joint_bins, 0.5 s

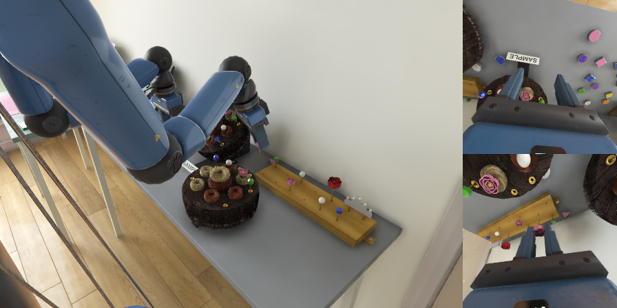R joints -27 19 87 -13 -90 39, 572 -26 169, 34 -9 -94, 25 97 0, 22. L joints 3 -2 112 0 -106 0, 428 236 147, 7 0 -100, -5 100 0, 63. Torso joints 845. Camera 59 -595 620, 49 68 -54, 80 -59 -2

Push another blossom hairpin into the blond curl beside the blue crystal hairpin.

85 97 198 116 80 157 39 128 128 128 128 128 128 172 128
